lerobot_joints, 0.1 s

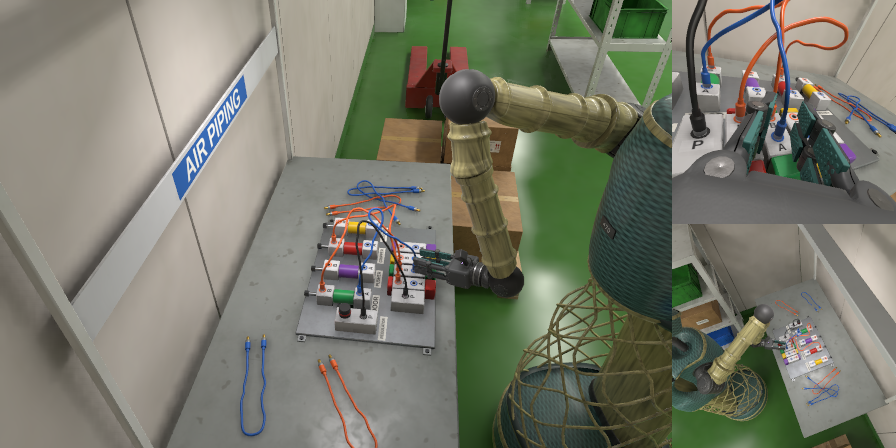R joints 115 -10 26 129 -120 -102 2, 601 -127 93, 78 -59 -21, -60 -80 -2, 30. Torso joints 716. Base. Camera 865 861 1078, -2 -77 -64, -100 6 -4
{"j1.pos": 115.0, "j2.pos": -10.2, "j3.pos": 26.2, "j4.pos": 129.4, "j5.pos": -120.3, "j6.pos": -101.5, "j7.pos": 2.3, "grip.pos": 26, "t1.pos": 716.4, "forward.pos": 0.0, "left.pos": 0.0, "turn_left.pos": 0.0}

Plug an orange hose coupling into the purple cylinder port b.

{"j1.pos": 115.9, "j2.pos": -10.6, "j3.pos": 32.0, "j4.pos": 127.1, "j5.pos": -114.3, "j6.pos": -103.8, "j7.pos": 3.7, "grip.pos": 26, "t1.pos": 715.3, "forward.pos": 0.0, "left.pos": 0.0, "turn_left.pos": 0.0}
